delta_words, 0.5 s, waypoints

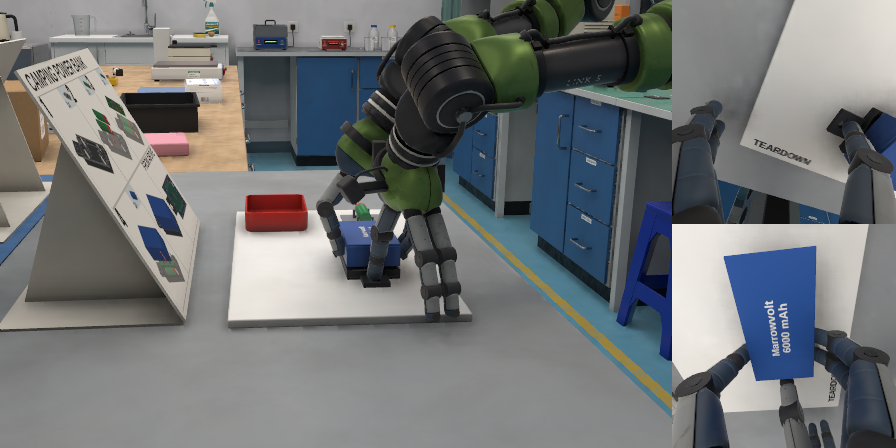R 46 284 1003, 0 100 0, 100 0 9, 58, tips 0 -40 145, 12 35 146, -12 35 146. L 79 299 891, 1 100 -3, -42 3 91, 126, tips 0 76 145, 12 -74 147, -12 -74 147. Base. Camera 1149, 0 25 97, 100 -1 0

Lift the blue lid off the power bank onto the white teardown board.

R up 29 away 2 close 15t500526494i500478495m500478495 L right 2 down 10 tipnear 3 tipright 2t500497501 B500500500
